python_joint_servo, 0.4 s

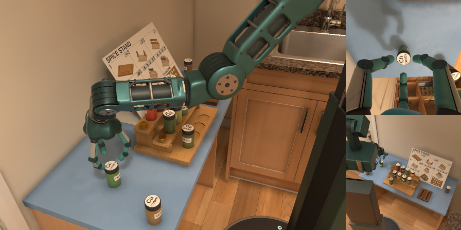R joints -13 34 60 -37 -78 -111, 592 54 110, 0 0 -100, -61 80 0, 49, tips 0 -32 152, 29 17 153, -29 17 153. Torso joints 829. Base. Camera 382 666 680, 3 -82 -57, -100 -2 -3
arm.servo_j([-0.233, 0.587, 1.048, -0.649, -1.358, -1.939])
arm.gripper.move(0.049)
arm.move_thumb(0.000, -0.032, 0.152)
arm.move_index(0.029, 0.017, 0.153)
arm.move_middle(-0.029, 0.017, 0.153)
torso.move(0.829)
base.move(0.000, 0.000, 0.000)

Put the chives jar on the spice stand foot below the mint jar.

arm.servo_j([-0.232, 0.600, 0.902, -0.671, -1.253, -1.856])
